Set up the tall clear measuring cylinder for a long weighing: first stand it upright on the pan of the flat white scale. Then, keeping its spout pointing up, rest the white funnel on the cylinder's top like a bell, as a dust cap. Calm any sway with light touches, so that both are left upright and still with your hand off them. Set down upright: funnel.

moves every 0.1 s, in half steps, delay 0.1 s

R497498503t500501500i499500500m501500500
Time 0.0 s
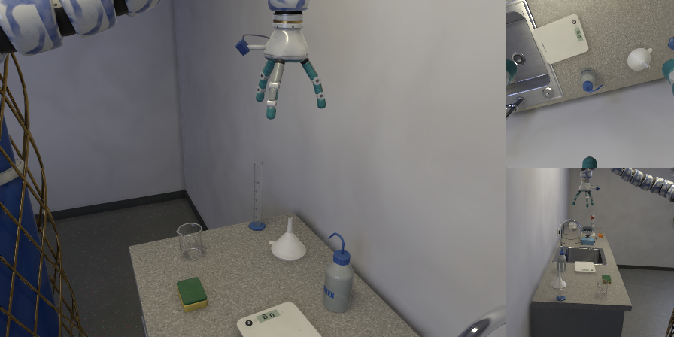C522 R518545457500600500538500593142t500418647i571541647m429541647e462483424

R501506513501504499500t500512500i490494500m510494500
R507514529506508497500
R515530552510514496500t500510499i491495499m509495499
R521542573514520495500t500507499i491495499m509495499
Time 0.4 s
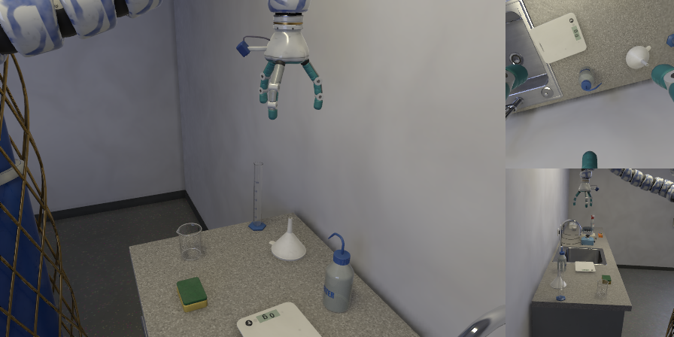C522 R519546459501600502540498592126t500429647i561535647m439535647e462483424

R524556595517526492500t500506500i490495500m510495500e512558537
R526564612520530490500t500505500i490494500m510494500
R522572623522532488500t500506500i489494500m511494500
R517576625523532490500t500507500i490494500m510494500
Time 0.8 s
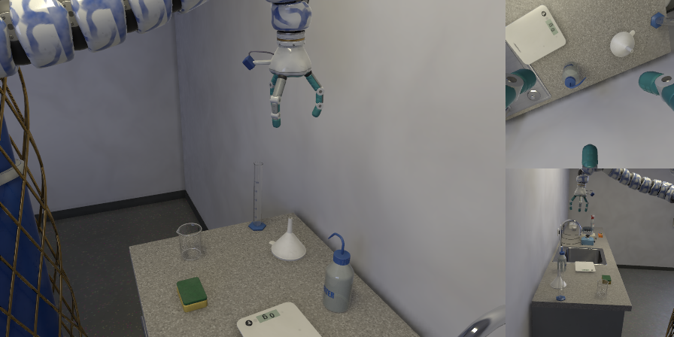C522 R523555473505599510552489585103t500437647i550529647m450529647e464490430

R510568615522530491500t500508500i490494500m510494500
R503552592519524491500t500509500i490494500m510494500
R498540572515520492500t500509500i490494500m510494500
R497532559515518492500t500509500i496497500m504497500
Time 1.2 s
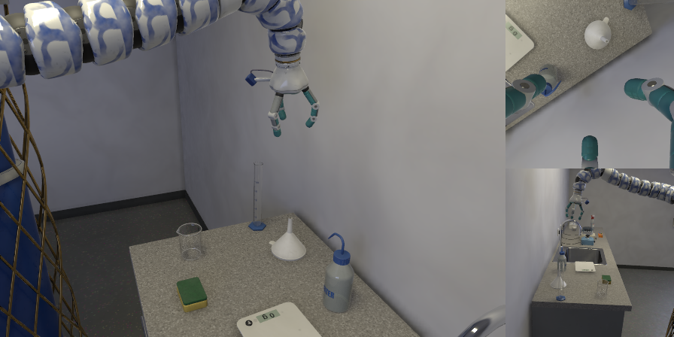C522 R525566490511597519563478574078t500447646i538522647m462522647e463499438

R495532554513516494500t500511500i496497500m504497500
R495528548512514495500t500512500
R497520541t500506499i489494497m511494497
R494516532504506496500t500503500i499500500m501500500
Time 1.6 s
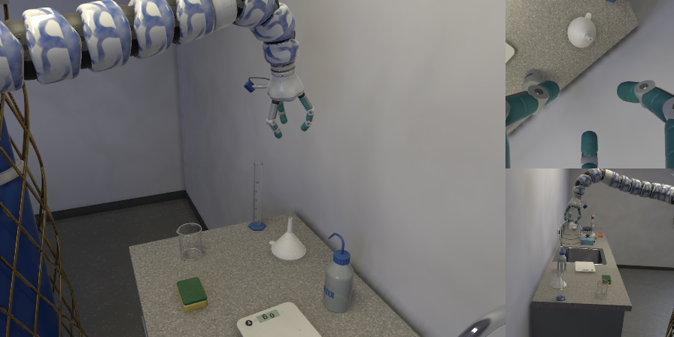C522 R525571499516595525569471566058t500461646i531518646m469518646e461504441

R495514524504506496500t500509498i490494497m510494497
R495512518504506496500t500502500i504502501m496502501
R496510517504508499500e483612540
R496512517504508499500e485604546
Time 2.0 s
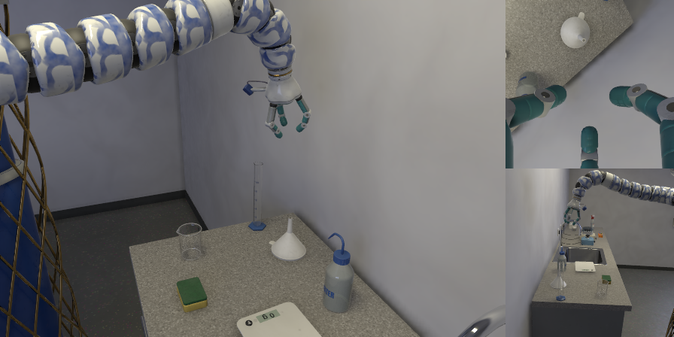C522 R525573502518595526570469565050t500466646i528516645m472516645e460509443

R498514515504510499500e482590546
R495514515504510499500t500499501e482572543
R494516517504508499500e483556537
R492516518503506500500e486540532
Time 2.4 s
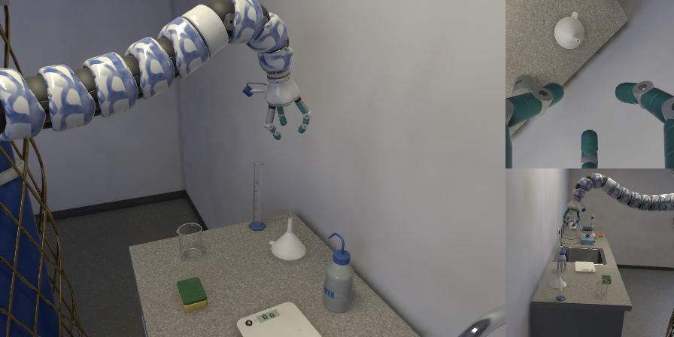C522 R525574505520594528572467561058t500463647i532518646m468518646e457522449

R495512518503506497500e489532529
R496510520503506497500e487528528
R495510518503506497500e486526526
R493512522504506499500e484530530
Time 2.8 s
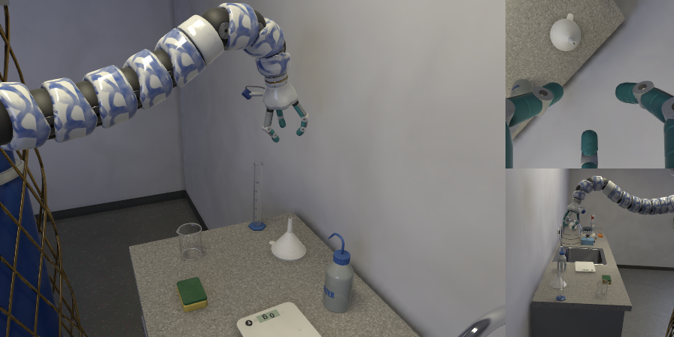C522 R524577507522593529574465558058t500463647i532518646m468518646e455528454

R490520534506508497500e475544547
R487528542507512496500e463556563
R485530549509514495500e454558569
R483534550510516496500e453558570
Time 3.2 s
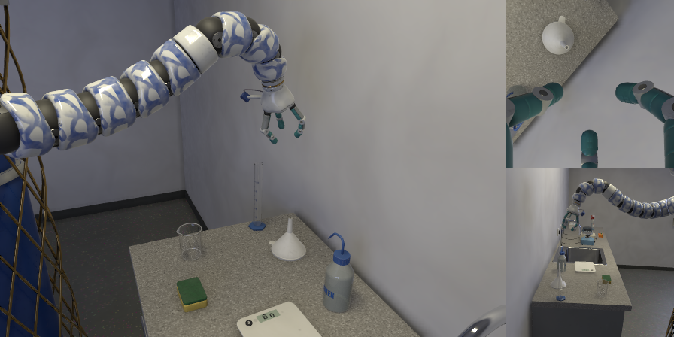C522 R523579512524592531576462553058t500463647i532518646m468518646e451534460

R481538553512518495500e447560573
R477540561513520494500e435564583
R470550568515524492500e425566587
R464554579517526492500e415568591
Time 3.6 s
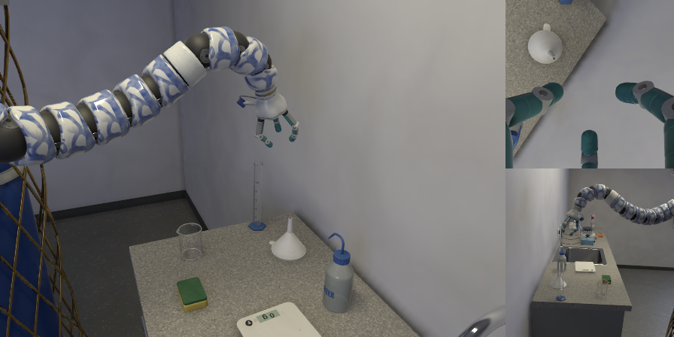C522 R521585521530589535579457543058t500463647i532518646m468518646e443543472

R452564587517528492500e402572597
R443570598519530491500e388576602
R434574600520532490500e378576600
R427574598520532490500e372576594
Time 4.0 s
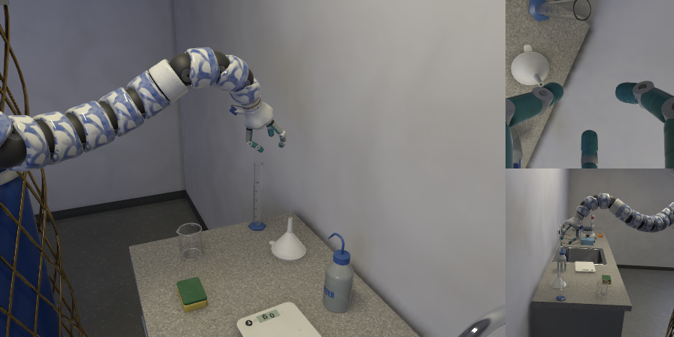C522 R514595535539584538583450526058t500463647i532518646m468518646e429554487

R431564587519528491500e384572581
R438554575517524492500e402566565
R452540557513520494500
R460536545509516495500
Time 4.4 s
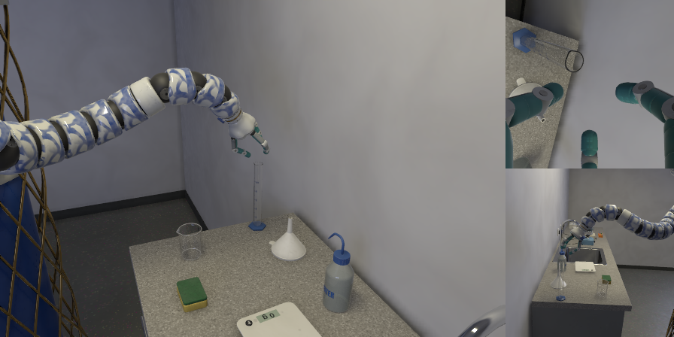C522 R504606550549578540583445506058t500463647i532518646m468518646e408568501

R473522530507512496500
hold
hold
hold
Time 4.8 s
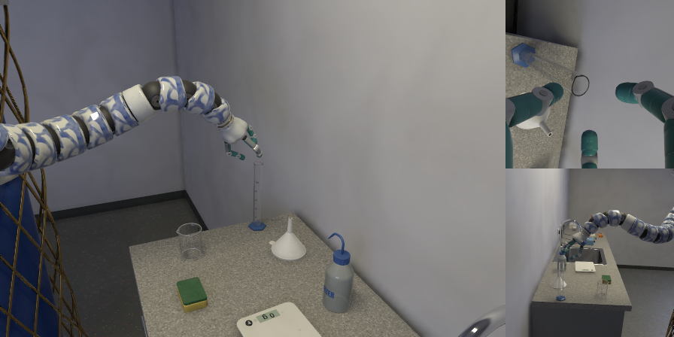C522 R500609553552576540583444500058t500463647i532518646m468518646e403571504

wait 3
R497498500
R497496500
hold
hold
Re507520505
hold
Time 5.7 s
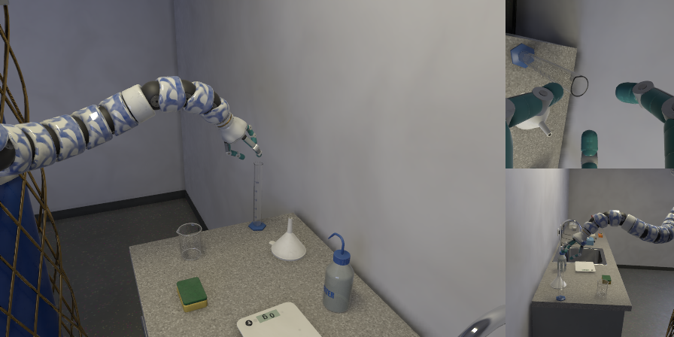C522 R500609554552575540582443500058t500463647i532518646m468518646e402570504

hold
hold
R500518503
R505536509
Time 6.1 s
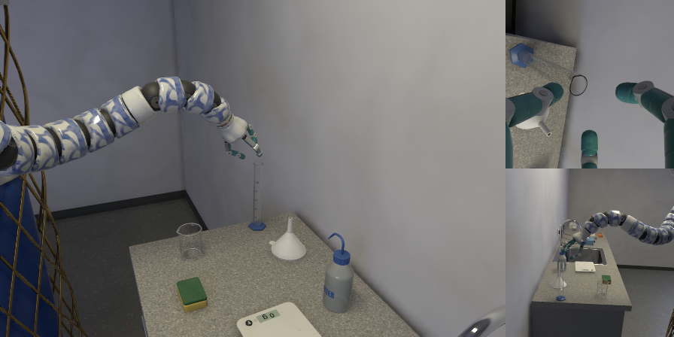C522 R501608553552575540582443500058t500463647i532518646m468518646e403573505

R511558512
R516570515499498499500t500505499i496498500m504498500
R519574515
R518574516t500502500i499500500m501500500
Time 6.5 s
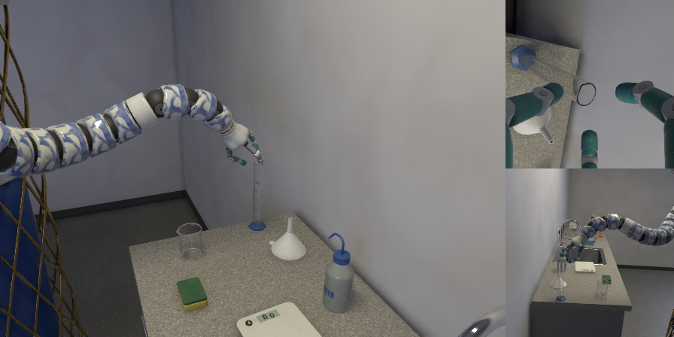C522 R502616555552576540582443500056t500464647i531518646m469518646e405577503

R514568512t500508498i490494497m510494497
R511552509t500500501i499500500m501500500
R505532506t500510497i487493496m513493496
Rt500498501i503502502m497502502e507520496
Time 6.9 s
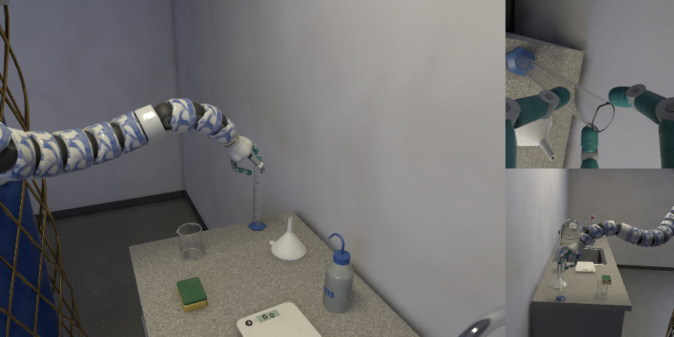C522 R505626557552575540582443501042t500471646i525514645m475514645e409582501

Rt500497501
Ri507504502m493504502
Ri503502501
Rm499500500
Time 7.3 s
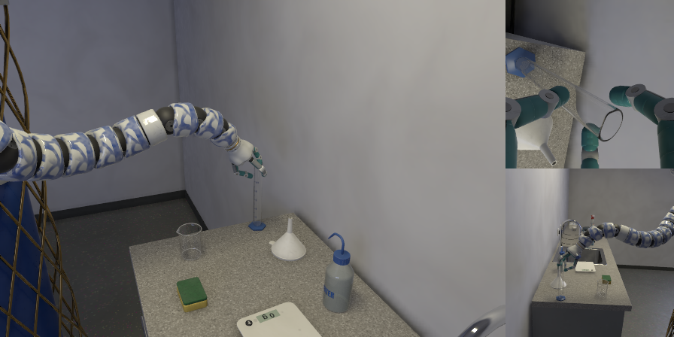C522 R506628557552575540582443501047t500468647i527516647m473516647e410585500

hold
Rt500505500i495497500m504497500
hold
Rt500505500i495497500m504498500
Rt500505500i495497500m505498500
